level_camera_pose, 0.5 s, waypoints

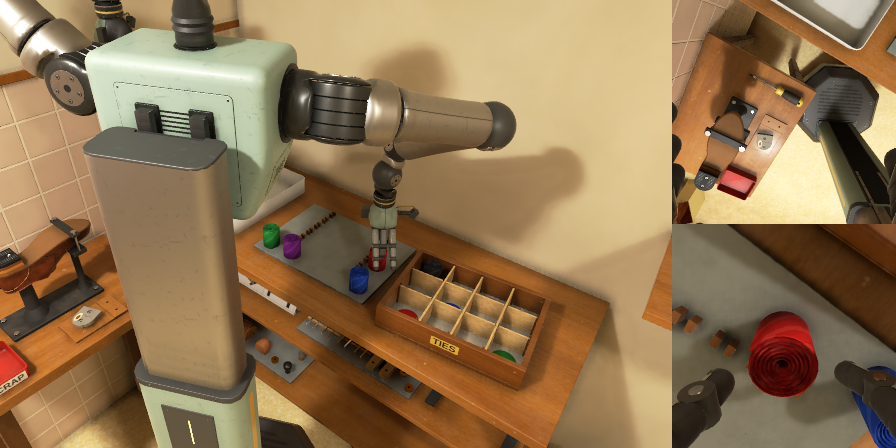R 153 862 1112, 0 100 2, 7 2 -100, 64, tips 0 -42 145, 23 103 129, 0 40 147, -23 102 129. L -512 444 1219, 0 100 0, 98 0 -22, 126, tips 0 76 145, 23 -74 147, 0 -74 147, -23 -74 147. Base. Camera 951, 2 58 81, 100 -4 0
R538716528500600502507502400064t500500500i500500500m500500500r500500500 L372611555500600500598500478126t500500500i500500500m500500500r500500500 B500500500

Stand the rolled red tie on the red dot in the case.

R538720528500600502508502400066t500499500m500501500r500499501
